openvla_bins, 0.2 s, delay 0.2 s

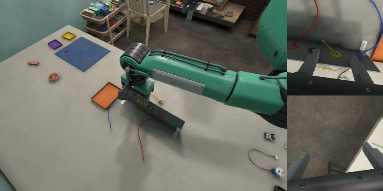R 206 -386 703, 2 56 83, -3 83 -56, 110. L -21 13 586, 1 56 83, -82 -47 33, 63. Camera 589, -1 -57 -82

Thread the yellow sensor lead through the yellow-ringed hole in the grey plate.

128 128 128 128 128 128 255 129 135 139 128 128 128 149
